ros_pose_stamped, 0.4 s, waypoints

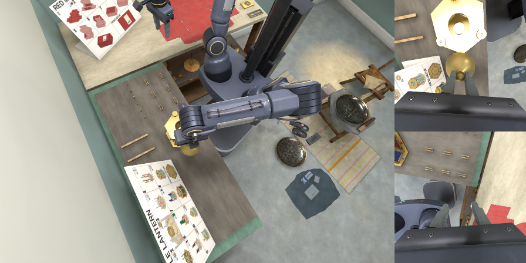R 265 -340 304, 0 0 -100, 0 -100 0, 52. L 515 91 218, 0 0 -100, -87 50 0, 19. Base. Camera 662 223 908, -27 -20 -94, -70 71 5
right_pose: {position: {x: 0.2650, y: -0.3402, z: 0.3036}, orientation: {x: -1.000, y: 0.001, z: 0.000, w: 0.001}}
right_gripper: {position: 0.0520}
left_pose: {position: {x: 0.5151, y: 0.0907, z: 0.2177}, orientation: {x: 0.501, y: -0.865, z: 0.000, w: 0.001}}
left_gripper: {position: 0.0193}
base: {forward: 0.0000, left: 0.0000, turn_left: 0.000}

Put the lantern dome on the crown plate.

right_pose: {position: {x: 0.2650, y: -0.3406, z: 0.3035}, orientation: {x: -1.000, y: 0.001, z: -0.001, w: 0.002}}
left_pose: {position: {x: 0.4806, y: 0.0074, z: 0.2343}, orientation: {x: 0.499, y: -0.867, z: 0.002, w: 0.003}}
left_gripper: {position: 0.0000}
base: {forward: 0.0000, left: -0.0002, turn_left: 0.000}
